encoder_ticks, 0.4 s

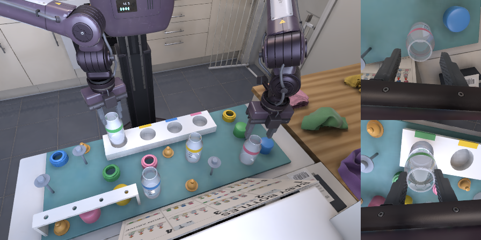R joints 108 43 -114 121 -74 5 150, 401 -163 174, 0 -1 -100, -26 96 -1, 40. L joints 104 29 -126 68 -67 22 113, 598 254 156, 0 0 -100, 30 96 0, 60. Torso joints 774. Base. Camera 905 -138 670, -63 26 -73, 35 94 3
3277,2540,748,3420,1210,2103,3755,40,3236,2376,618,2827,1281,2297,3332,60,774,0,0,2048

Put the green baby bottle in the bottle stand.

3269,2538,746,3423,1215,2094,3759,0,3236,2377,618,2828,1281,2297,3332,60,774,0,0,2048
